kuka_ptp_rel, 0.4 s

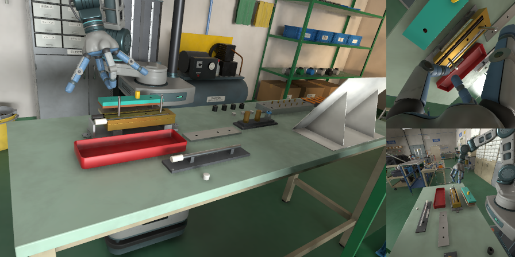R joints 112 -75 9 109 -35 48 -14, 374 -267 156, 34 22 -92, 93 6 36, 11, tips 0 -14 154, 123 0 139, 0 15 153, -123 0 139. Torso joints 527. Base. Camera 1212 -486 404, -77 50 -40, 49 86 14

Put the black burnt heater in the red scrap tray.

PTP_REL {A1 2.92, A2 6.59, A3 9.10, A4 -0.49, A5 -3.63, A6 -6.83, A7 -10.47}
GRIP(25.5)
SET_thumb({thumb_x 0.0, thumb_y -2.6, thumb_z 2.0})
SET_index({index_x 1.0, index_y 0.0, index_z -0.1})
SET_middle({middle_x 0.0, middle_y 3.5, middle_z 2.9})
SET_ring({ring_x -0.2, ring_y 0.0, ring_z 0.7})
